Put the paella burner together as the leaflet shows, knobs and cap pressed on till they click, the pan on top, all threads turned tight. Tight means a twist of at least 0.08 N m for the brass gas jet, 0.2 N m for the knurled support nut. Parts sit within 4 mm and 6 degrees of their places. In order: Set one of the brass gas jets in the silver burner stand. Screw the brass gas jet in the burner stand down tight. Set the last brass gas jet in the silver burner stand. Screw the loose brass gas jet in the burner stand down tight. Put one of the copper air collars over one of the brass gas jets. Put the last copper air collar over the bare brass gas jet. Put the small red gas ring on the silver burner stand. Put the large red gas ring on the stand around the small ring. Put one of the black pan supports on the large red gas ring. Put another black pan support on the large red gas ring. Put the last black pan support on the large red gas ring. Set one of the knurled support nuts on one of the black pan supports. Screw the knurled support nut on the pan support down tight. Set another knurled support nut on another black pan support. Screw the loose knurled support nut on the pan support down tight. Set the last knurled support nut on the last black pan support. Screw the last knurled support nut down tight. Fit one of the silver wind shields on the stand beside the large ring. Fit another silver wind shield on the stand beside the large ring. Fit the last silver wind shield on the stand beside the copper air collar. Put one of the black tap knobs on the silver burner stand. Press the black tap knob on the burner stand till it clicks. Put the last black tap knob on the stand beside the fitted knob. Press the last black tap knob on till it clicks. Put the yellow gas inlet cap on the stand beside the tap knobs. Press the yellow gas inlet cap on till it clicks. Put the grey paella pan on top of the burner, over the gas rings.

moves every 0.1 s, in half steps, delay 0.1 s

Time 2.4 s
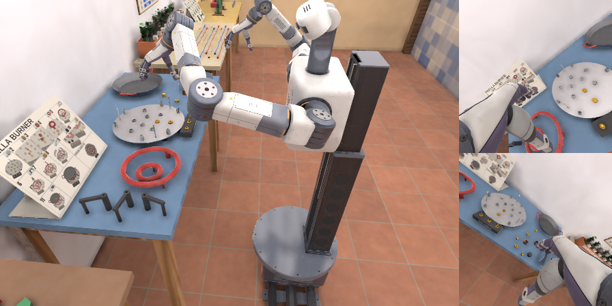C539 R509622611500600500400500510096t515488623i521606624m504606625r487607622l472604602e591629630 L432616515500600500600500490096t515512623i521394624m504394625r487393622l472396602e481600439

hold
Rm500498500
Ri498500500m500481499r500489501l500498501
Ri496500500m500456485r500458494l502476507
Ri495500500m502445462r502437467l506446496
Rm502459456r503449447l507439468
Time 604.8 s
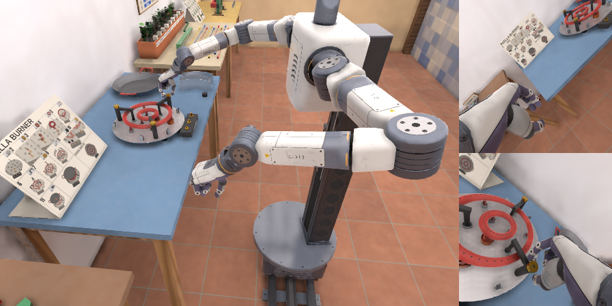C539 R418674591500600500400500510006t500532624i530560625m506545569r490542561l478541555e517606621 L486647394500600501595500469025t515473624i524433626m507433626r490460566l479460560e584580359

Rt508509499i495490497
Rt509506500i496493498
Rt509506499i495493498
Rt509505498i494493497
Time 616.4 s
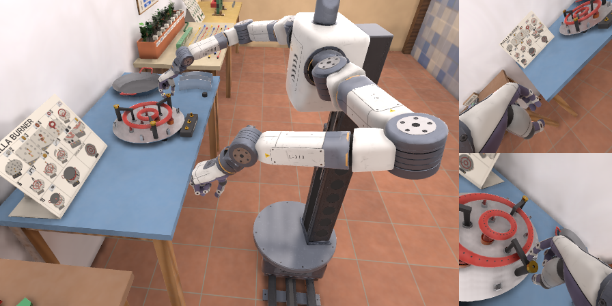C539 R418674591500600500400500510005t501532624i531560625m506545569r490542561l478541555e517606621 L486647394500600501595500469025t515473624i524433626m507433626r490460566l479460560e584580359

Rt508510498i494489497
Rt509506500i495492498
Rt508506499
Rt509506499i495493497
Rt510506498i494494497
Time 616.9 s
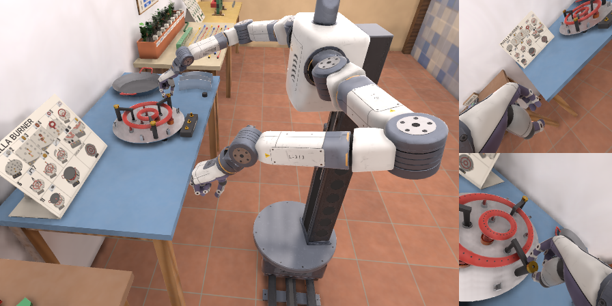C539 R418674591500600500400500510004t504533624i527559626m506545569r490542561l478541555e517606621 L486647394500600501595500469025t515473624i524433626m507433626r490460566l479460560e584580359

Rt511506498i493494497
Rt511507498i493493497
Rt511508498i494492497
Rt510510497i495491497
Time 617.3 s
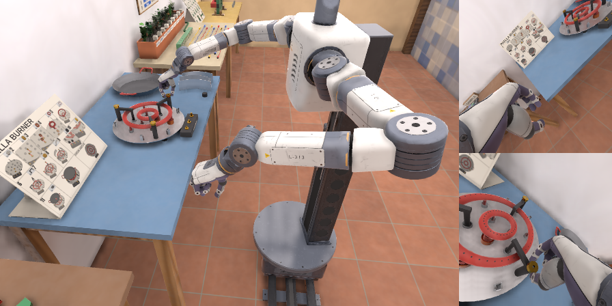C539 R418674591500600500400500510010t510529624i519563626m506545569r490542561l478541555e517606621 L486647394500600501595500469025t515473624i524433626m507433626r490460566l479460560e584580359

hold
Rt504500499i498501499
Rt502497500i499504500
Rt500496500i500504500
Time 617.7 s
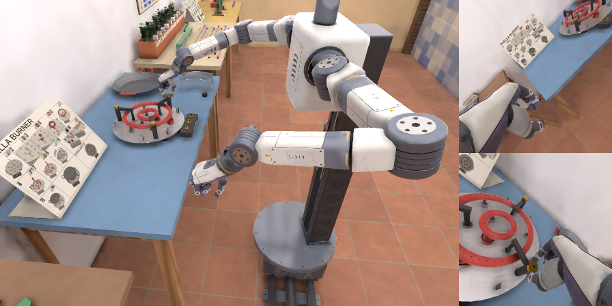C539 R418674591500600500400500510012t516528624i515565625m506545569r490542561l478541555e517606621 L486647394500600501595500469025t515473624i524433626m507433626r490460566l479460560e584580359

Rt496498500i504502500
Rt490501500i510499500
Rt486505500i513495500
Rt487507500i512494500
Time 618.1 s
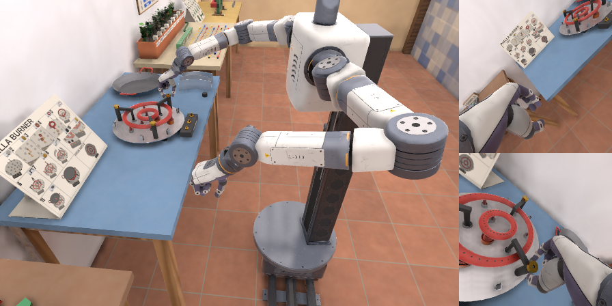C539 R418674591500600500400500510015t509526624i522566625m506545569r490542561l478541555e517606621 L486647394500600501595500469025t515473624i524433626m507433626r490460566l479460560e584580359

Rt494508499i505493499
Rt502509499i498491498
Rt508510499i494489498
Rt510507500i495492498
